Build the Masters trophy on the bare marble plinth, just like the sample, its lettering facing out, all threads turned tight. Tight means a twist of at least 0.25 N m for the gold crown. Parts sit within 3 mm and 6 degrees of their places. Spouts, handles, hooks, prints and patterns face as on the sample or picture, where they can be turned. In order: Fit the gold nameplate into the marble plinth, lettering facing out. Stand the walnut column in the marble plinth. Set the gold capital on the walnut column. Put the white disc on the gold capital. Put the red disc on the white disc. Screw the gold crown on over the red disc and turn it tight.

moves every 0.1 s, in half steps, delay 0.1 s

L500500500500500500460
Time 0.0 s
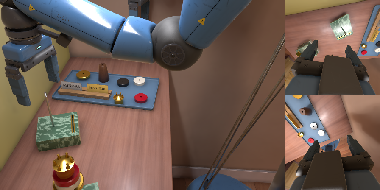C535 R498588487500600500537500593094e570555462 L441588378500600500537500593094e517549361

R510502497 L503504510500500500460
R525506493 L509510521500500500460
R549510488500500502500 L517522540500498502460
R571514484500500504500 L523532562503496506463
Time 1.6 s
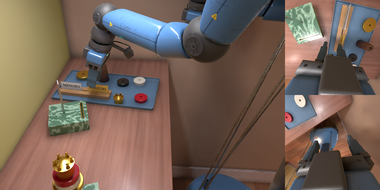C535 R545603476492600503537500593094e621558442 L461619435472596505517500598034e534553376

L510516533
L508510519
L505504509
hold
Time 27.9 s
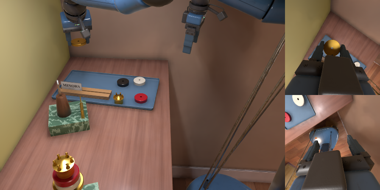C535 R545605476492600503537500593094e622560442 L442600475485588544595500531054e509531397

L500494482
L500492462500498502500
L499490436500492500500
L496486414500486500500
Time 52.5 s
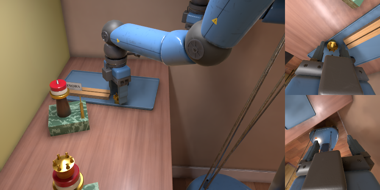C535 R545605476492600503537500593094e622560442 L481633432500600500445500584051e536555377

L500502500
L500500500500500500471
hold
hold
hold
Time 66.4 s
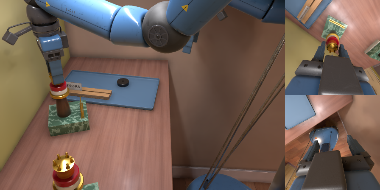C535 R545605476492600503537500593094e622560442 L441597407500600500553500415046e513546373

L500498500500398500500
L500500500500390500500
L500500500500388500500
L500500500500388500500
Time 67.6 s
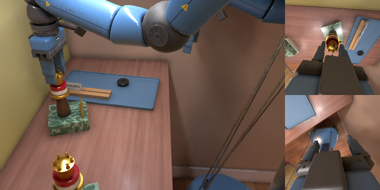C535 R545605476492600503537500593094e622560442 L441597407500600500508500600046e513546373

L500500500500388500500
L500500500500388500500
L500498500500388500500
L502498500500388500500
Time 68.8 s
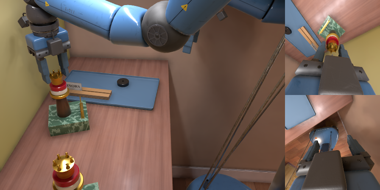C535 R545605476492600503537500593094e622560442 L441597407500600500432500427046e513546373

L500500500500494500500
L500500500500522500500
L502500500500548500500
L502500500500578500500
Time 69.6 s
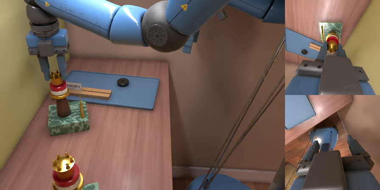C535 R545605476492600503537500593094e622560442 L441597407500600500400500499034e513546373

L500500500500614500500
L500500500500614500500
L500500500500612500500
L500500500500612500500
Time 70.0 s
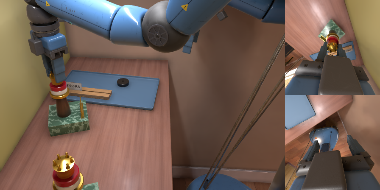C535 R545605476492600503537500593094e622560442 L441597407500600500435500576034e513546373

L500500500500612500500
L500500500500612500500
L500500500500612500500
L500500500500612500500
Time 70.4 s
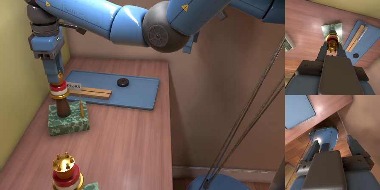C535 R545605476492600503537500593094e622560442 L441597407500600500515500599034e513546373

L500500500500612500500
L500500500500612500500
L500500502500614500500
L500500502500614500500
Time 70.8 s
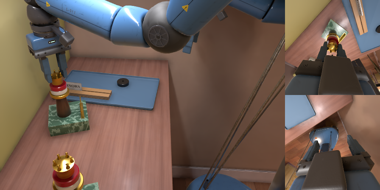C535 R545605476492600503537500593094e622560442 L441597407500600500585500553034e513546373

L500500502500612500500
L500500502500612500500
L500500502500612500500
L500500502500612500500
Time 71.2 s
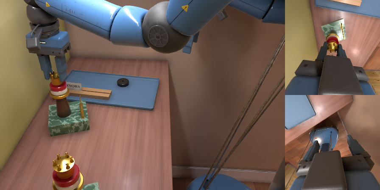C535 R545605476492600503537500593094e622560442 L441597407500600500595500469034e513546373

L500500502500608500512
L500500502500588500500
L502500502500564500500
L502500502500534500500
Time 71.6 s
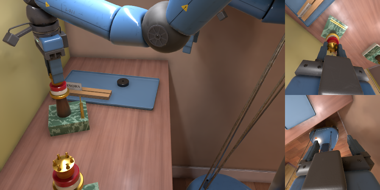C535 R545605476492600503537500593094e622560442 L441597407500600500550500413041e513546373

L500500500
L500500498500502500500
hold
hold
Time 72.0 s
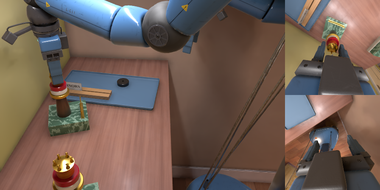C535 R545605476492600503537500593094e622560442 L441597407500600500541500409046e513546373

hold
hold
L500498500500476500500
L500498500500448500500
L500500500500420500500
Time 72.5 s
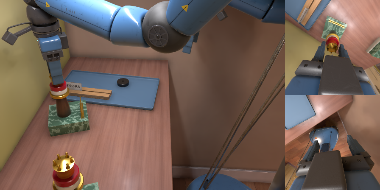C535 R545605476492600503537500593094e622560442 L441597407500600500548500412046e513546373

L500500500500398500500
L500500500500390500500
L500500500500388500500
L500500500500388500500
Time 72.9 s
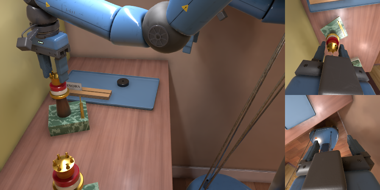C535 R545605476492600503537500593094e622560442 L441597407500600500594500465046e513546373

L502498500500388500500
L502498500500388500500
L500500500500388498500
L500500500500388498500
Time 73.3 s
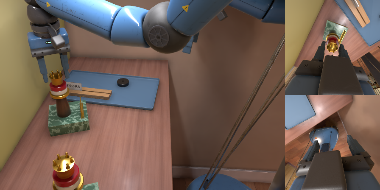C535 R545605476492600503537500593094e622560442 L441597407499600500587500549046e514546373

L500500500500388500500
L500500500500386502500
L500498500500388500500
L500498500500388500500
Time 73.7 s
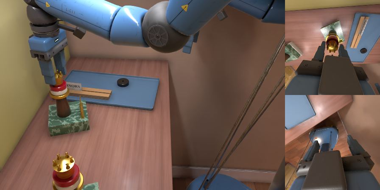C535 R545605476492600503537500593094e622560442 L441597407500600500518500598046e513546373

L500500500500388500500
L500500500500388500500
L500498500500388500500
L500498500500388500500
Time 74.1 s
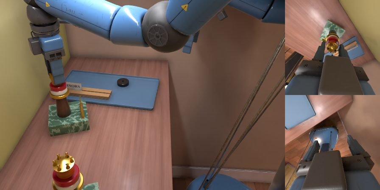C535 R545605476492600503537500593094e622560442 L441597407500600500437500578046e513546373

L500500500500388500500
L500500500500388502500
L500500500500386502500
L502500500500388500500
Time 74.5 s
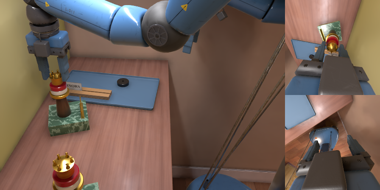C535 R545605476492600503537500593094e622560442 L441597407500600500400500503046e513546373

L502500500500392500500
L500498500500412500500
L500498500500436500476
L500500500500466500500
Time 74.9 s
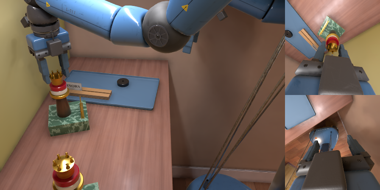C535 R545605476492600503537500593094e622560442 L441597407500600500428500431046e513546373

L500500500500496500500
L500500500500524500500
L500500500500548500500
L500500500500578500500
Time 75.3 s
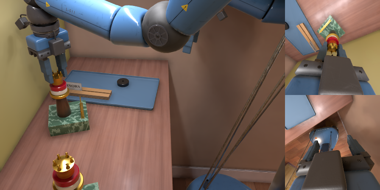C535 R545605476492600503537500593094e622560442 L441597407500600500433500426034e513546373

L500500500500602500500
L500500500500610500500
L500500500500612500500
L500500500500612500500
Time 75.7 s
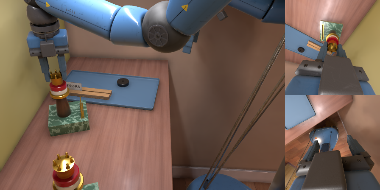C535 R545605476492600503537500593094e622560442 L441597407500600500401500488034e513546373

L500500500500612500500
L500500500500614500500
L500500500500612500500
L500500500500612500500
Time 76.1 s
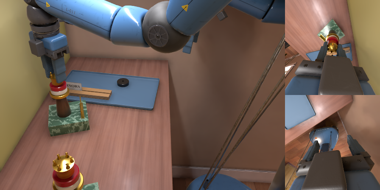C535 R545605476492600503537500593094e622560442 L441597407500600500427500568034e513546373

L500500500500612500500
L500500500500612500500
L500500500500612500500
L500500500500612500500
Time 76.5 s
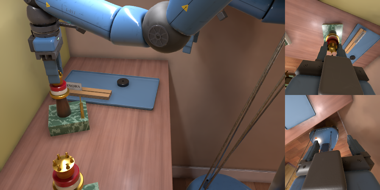C535 R545605476492600503537500593094e622560442 L441597407500600500504500600034e513546373

L500500500500614500500
L500500500500614500500
L500500500500612500500
L500500500500612500500
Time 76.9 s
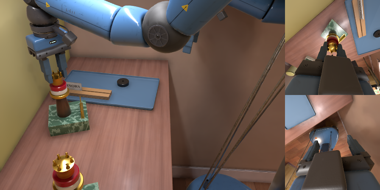C535 R545605476492600503537500593094e622560442 L441597407500600500579500561034e513546373

L500500500500612500500
L500500500500612500500
L500500500500612500500
L500500500500612500500
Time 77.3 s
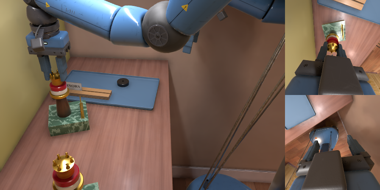C535 R545605476492600503537500593094e622560442 L441597407500600500598500480034e513546373

L500500500500608500512
L500500500500588500500
L500500500500564500500
L500500500500534500500
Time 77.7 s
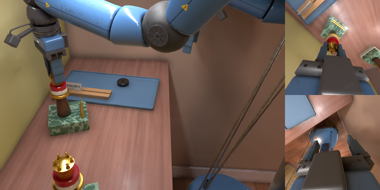C535 R545605476492600503537500593094e622560442 L441597407500600500555500416034e513546373

hold
L500500500500502500500
hold
hold
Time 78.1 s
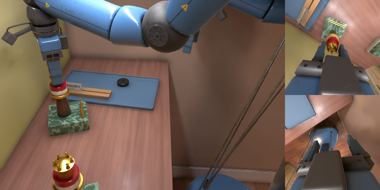C535 R545605476492600503537500593094e622560442 L441597407500600500541500409046e513546373

hold
L500498500500474500500
L500498500500448500500
L500500500500420500500
L500500500500398500500
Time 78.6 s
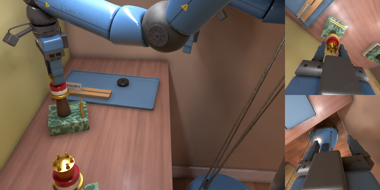C535 R545605476492600503537500593094e622560442 L441597407500600500558500418046e513546373

L502500500500390500500
L502500500500388500500
L500500500500388500500
L500498500500388500500
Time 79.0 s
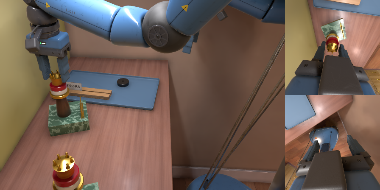C535 R545605476492600503537500593094e622560442 L441597407500600500599500487046e513546373

L500498500500388500500
L500500500500388500500
L500500500500388500500
L500500500500388500500
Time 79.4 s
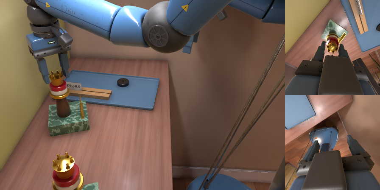C535 R545605476492600503537500593094e622560442 L441597407500600500574500567046e513546373

L500500500500388500500
L500498500500388500500
L502498500500388500500
L502500500500388500500
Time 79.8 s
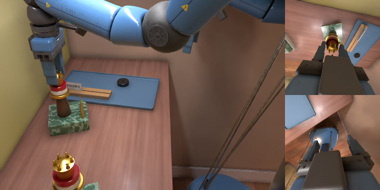C535 R545605476492600503537500593094e622560442 L441597407500600500497500600046e513546373

L500500500500388500500
L500498500500386500500
L500500500500388500500
L500500500500388500500
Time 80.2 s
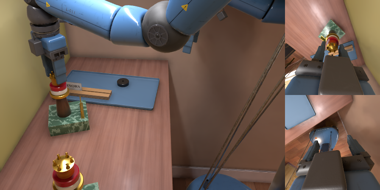C535 R545605476492600503537500593094e622560442 L441597407500600500422500562046e513546373

L500498500500388502500
L500498500500388502500
L500500500500388500500
L500500500500392500500
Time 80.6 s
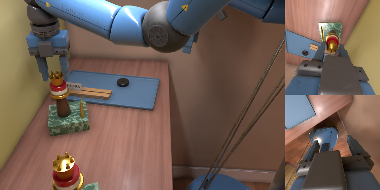C535 R545605476492600503537500593094e622560442 L441597407500600500402500481046e513546373

L500500500500412500500
L500500500500436500476
L500500500500466500500
hold
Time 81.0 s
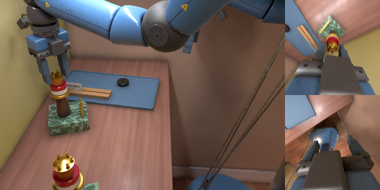C535 R545605476492600503537500593094e622560442 L441597407500600500435500424046e513546373

hold
hold
hold
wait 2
L502508500500522500500
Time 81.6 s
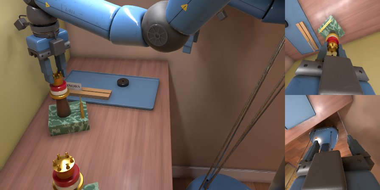C535 R545605476492600503537500593094e622560442 L441597407500600500439500421034e513546373

L502516500500548500500
L500518500500578500500
L500520500500604500500
L500520500500616500500
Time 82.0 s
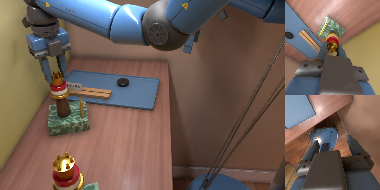C535 R546605476492600503537500593094e622560442 L441597407500600500415500447034e512545374

L500520500500618500500
L500518500500618500500
L500518500500618500500
L500518500500618500500
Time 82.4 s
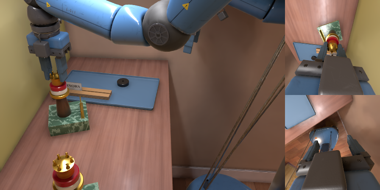C535 R546605476492600503537500593094e622560442 L441597407500600500405500532034e513546373

L500518500500618500500
R496500500 L500518500500618500500
L500518500500618500500
L500518500500618500500
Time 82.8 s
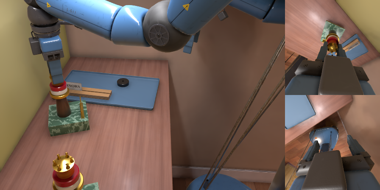C535 R546605476492600503537500593094e622560442 L441597407500600500466500594034e513546373

L500518500500618500500
L500518500500618500500
L500518500500618500500
L500518500500616500500
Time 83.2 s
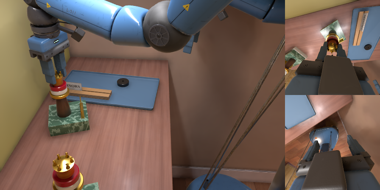C535 R546605476492600503537500593094e622560442 L441597407500600500553500585034e513546373

L500518500498618500500
L500518502498618500500
L500518502500618500500
L500518502500618500500
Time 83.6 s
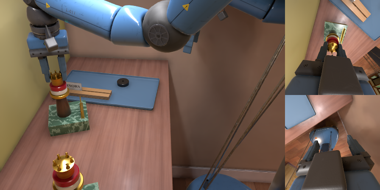C535 R546605476492600503537500593094e622560442 L441597407500600500599500513034e513546373

L500518500498614500500
L500518500500594500500
L500518500500570500500
L500518502500552500500
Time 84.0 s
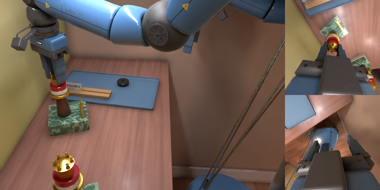C535 R546605476492600503537500593094e622560442 L441597407500600500577500436034e513545373

L500518502500538500500
L500518502500522500500
hold
hold
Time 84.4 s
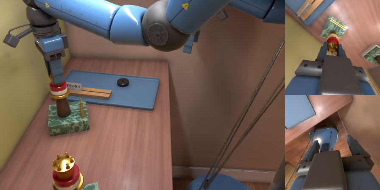C535 R546605476492600503537500593094e622560442 L441597407500600500555500417034e512545373

L500510500500498500500
L500504500500498500512
L500502500
L502500502500494502500
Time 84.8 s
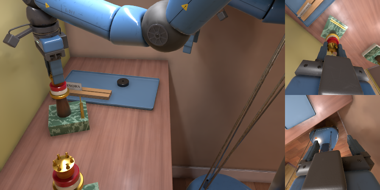C535 R545605476492600503537500593094e622560442 L441597407500600500556500417034e513546373

L502500502500476502500
L500498502500456500500
L500498500500428500500
L500500500500402500500
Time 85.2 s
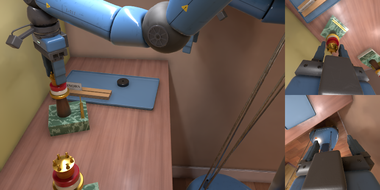C535 R545605476492600503537500593094e622560442 L441597407500600500570500428046e513546373

L500500500500392500500
L500500500500392500500
L500500500500392500500
L502500500500392500500
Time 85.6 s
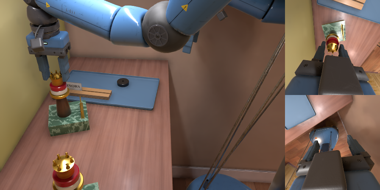C535 R545605476492600503537500593094e622560442 L441597407500600500600500499046e513546373

L502500500500390500500
L500500500500390500500
L500500500500392500500
L500500500500392500500
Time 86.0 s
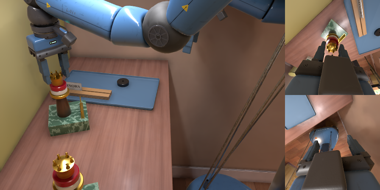C535 R545605476492600503537500593094e622560442 L441597407500600500567500574046e513546373

L500500500500392500500
L500498500500390500500
L500498500500390500500
L500500500500392500500
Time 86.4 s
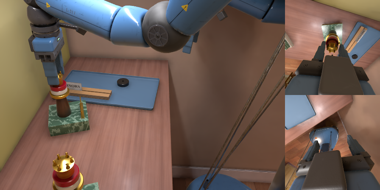C535 R545605476492600503537500593094e622560442 L441597407500600500490500599046e513546373

L500500500500392500500
L500500500500392500500
L500500500500390500500
L500500500500390502500
